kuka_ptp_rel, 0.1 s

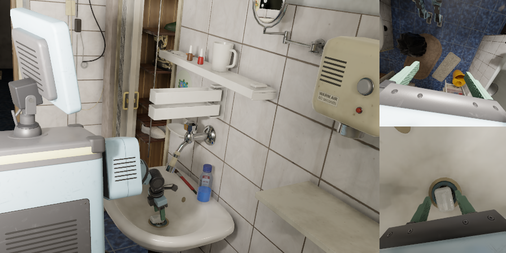R joints 80 1 113 84 117 52 -6, 358 -615 786, 10 -25 -96, -100 0 -10, 59. L joints 163 39 -110 84 -44 115 -132, 351 252 1430, 0 0 -100, 0 100 0, 110. Torso joints 504. Camera -1028 157 1800, 79 -51 -34, -50 -86 11

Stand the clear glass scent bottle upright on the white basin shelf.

R: PTP_REL {A1 -0.86, A2 0.60, A3 0.24, A4 -1.57, A5 0.11, A6 -0.57, A7 0.59}
